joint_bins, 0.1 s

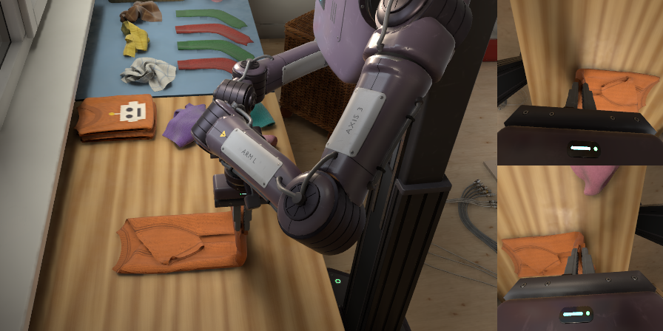R joints -16 6 -30 111 -30 -96 -27, 288 -35 896, -1 0 -100, -100 5 1, 7. L joints 41 38 -79 110 -82 -43 63, 295 111 895, -1 0 -100, 100 -4 -1, 7. Torso joints 890. Base. Camera 424 882 1717, -13 -75 -65, -99 15 3

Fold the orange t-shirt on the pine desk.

134 120 134 122 128 124 121 14 138 125 125 121 128 137 126 16 127 128 128 128
